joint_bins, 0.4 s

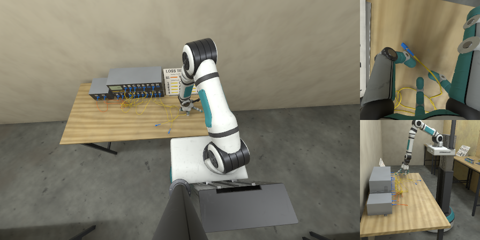R joints -16 55 115 -91 15 -33, 523 68 33, 23 -20 -95, -72 62 -31, 38, tips 0 -27 133, 113 -37 129, 16 21 133, -16 22 133, -111 -36 131. Torso joints 867. Base. Camera 3 183 950, 41 -3 -91, -8 -100 0

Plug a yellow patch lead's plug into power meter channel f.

131 129 132 108 128 145 84 128 122 130 128 128 128 131 133 130 124 133 130 128 128 128 128 128 128 128
